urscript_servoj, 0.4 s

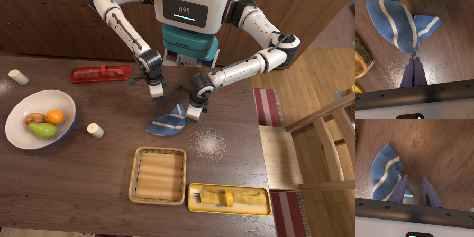R joints 113 5 -116 75 119 -75 117, 495 0 83, 0 0 -100, -83 -56 0, 40. L joints 105 34 -106 86 103 -84 -41, 520 184 72, 0 0 -100, -100 1 0, 3. Torso joints 231. Base. Camera 845 215 754, -41 -13 -90, -34 94 2
servoj([1.9734, 0.0820, -2.0177, 1.3134, 2.0792, -1.3090, 2.0469]) # right
rq_move(175) # right
servoj([1.8301, 0.5920, -1.8467, 1.4923, 1.7987, -1.4607, -0.7193]) # left
rq_move(250) # left
set_torso([0.231])
set_base([0.000, 0.000, 0.0000])

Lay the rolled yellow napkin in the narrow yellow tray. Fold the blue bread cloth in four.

servoj([1.9693, 0.0529, -2.0045, 1.3213, 2.0731, -1.3047, 2.0545]) # right
servoj([1.7982, 0.5191, -1.8102, 1.3414, 1.7916, -1.4955, -1.0301]) # left
rq_move(243) # left
